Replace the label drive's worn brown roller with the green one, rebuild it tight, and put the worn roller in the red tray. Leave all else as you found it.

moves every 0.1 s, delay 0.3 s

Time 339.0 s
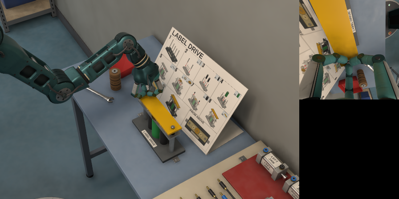C546 R497772517500600501412500548008t500487637i509505632m488507637e430727489

R501490501499468501500i506503508
R499491500499444501500i505503507
R498496498499439499500i502501502
R498507498500438499500i498499497
R500515499501447499500
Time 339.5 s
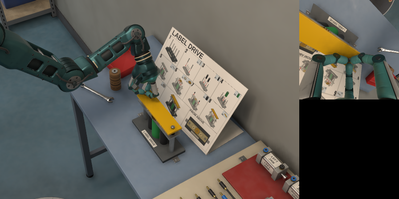C546 R498770517499600501425499566010t500487636i513508639m489506636e431726490

R501514500501488500500i497498496
R500509500500533501500t500498502
R499508500499558501500t500497504m500500501
R499507500499563501500t500496505
R499507500500564501500t500496506
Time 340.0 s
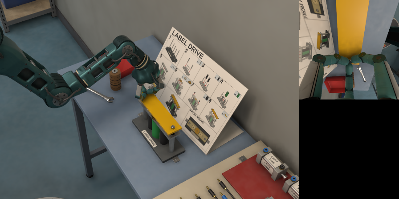C546 R498772517501600501400500507008t500490633i512507637m489506636e427730485

R500505500499556501500t500495507i498499499
R500498501499514501500
R500490501499468501500t500494508
R499491500499444500500t500494506i498499499
R499497498499439500500t500498502
